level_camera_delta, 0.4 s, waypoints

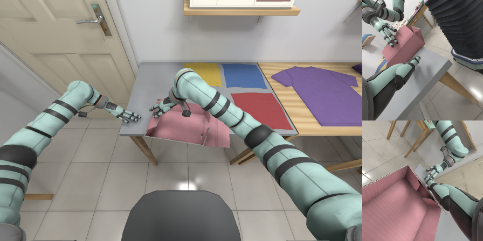R -48 436 311, 15 99 8, -98 13 17, 19, tips 46 88 62, 20 110 92, 4 129 85. L -298 522 341, 0 100 0, -100 0 7, 23, tips 47 -88 62, 22 -118 85, 3 -128 86. Base. Head 0 45. Camera 1280, 0 84 54, 100 0 0

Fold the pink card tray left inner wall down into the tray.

R501502499500500499498t500500500i500499501m500499501 L500499500500501498501t500500500i500498497m500500500 B500500500
